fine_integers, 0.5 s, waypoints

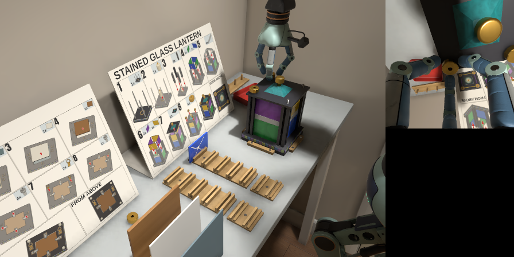R 372 -109 962, 0 0 -100, 79 61 0, 33, tips 0 -24 147, 21 12 146, -21 12 147. Base. Camera 158 774 1396, 39 -71 -58, -89 -46 -3
37153,-10876,96217,13918,28164,18,3251,0,-2427,14653,2088,1180,14640,-2115,1239,14687,0,0,0

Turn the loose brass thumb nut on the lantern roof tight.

37177,-10812,96210,-3670,31191,-43,3232,0,-2360,14651,2044,1197,14631,-2173,1191,14683,5,11,0
